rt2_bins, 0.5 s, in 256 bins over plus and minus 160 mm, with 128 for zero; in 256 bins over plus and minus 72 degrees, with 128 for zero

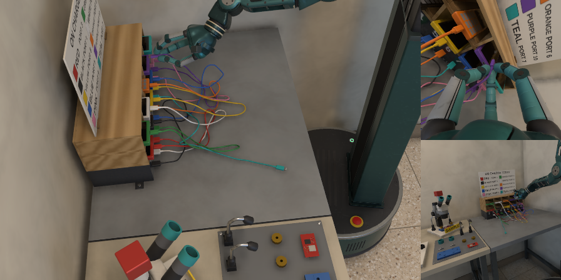R 578 103 183, 93 19 -32, 34 -77 54, 1, tips 0 -9 153, 13 8 154, -2 1 149. Base. Camera 245 1081 1058, 13 -61 -78, -99 -14 -6

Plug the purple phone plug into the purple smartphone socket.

0 123 123 104 102 113 131 254 128 130 129 128 128 128 128 128 128 128 128 128
